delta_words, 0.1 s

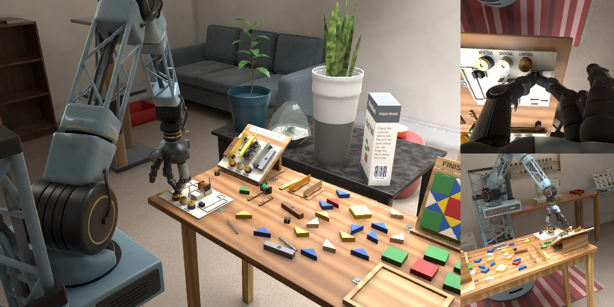R -201 710 1310, 0 100 1, -71 -1 71, 0, tips 0 -13 175, 30 101 174, 0 5 176, -30 102 173. Base. Camera 754, -1 41 91, 100 2 0

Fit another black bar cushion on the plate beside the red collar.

R right 1 up 5 near 2 tipaway 0t500504499i500501499m500496499r500501499 B500500500
